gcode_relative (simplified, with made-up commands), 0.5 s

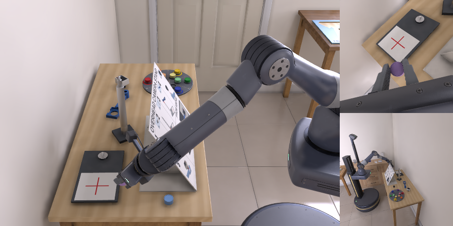R 635 362 141, 64 -15 -75, -22 -98 1, 28. Base. Camera 263 974 898, 27 -75 -60, -94 -34 0

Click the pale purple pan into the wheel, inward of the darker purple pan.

G91 G1 X16.2 Y-54.8 Z113.7 A0.5 B1.6 C-7.2 S0.0
